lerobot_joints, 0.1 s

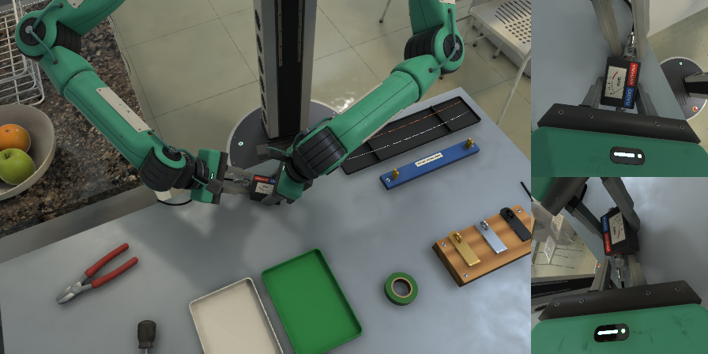R joints 34 64 -57 99 -67 60 -39, 494 -280 907, -5 73 -68, 76 -41 -50, 30. L joints 53 -6 -69 65 -109 77 -58, 526 -226 900, -24 -44 -87, -88 48 0, 51. Torso joints 747. Camera 1005 -329 1740, -52 10 -85, 26 96 -4
{"right_j1.pos": 34.0, "right_j2.pos": 63.5, "right_j3.pos": -56.6, "right_j4.pos": 98.9, "right_j5.pos": -66.8, "right_j6.pos": 59.9, "right_j7.pos": -38.8, "right_grip.pos": 28, "left_j1.pos": 52.6, "left_j2.pos": -6.0, "left_j3.pos": -68.6, "left_j4.pos": 65.5, "left_j5.pos": -109.0, "left_j6.pos": 77.0, "left_j7.pos": -58.2, "left_grip.pos": 47, "t1.pos": 746.8}

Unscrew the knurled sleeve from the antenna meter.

{"right_j1.pos": 34.0, "right_j2.pos": 63.5, "right_j3.pos": -56.6, "right_j4.pos": 98.9, "right_j5.pos": -66.8, "right_j6.pos": 59.9, "right_j7.pos": -38.9, "right_grip.pos": 25, "left_j1.pos": 52.7, "left_j2.pos": -6.1, "left_j3.pos": -68.6, "left_j4.pos": 65.2, "left_j5.pos": -109.0, "left_j6.pos": 77.0, "left_j7.pos": -58.2, "left_grip.pos": 10, "t1.pos": 746.8}
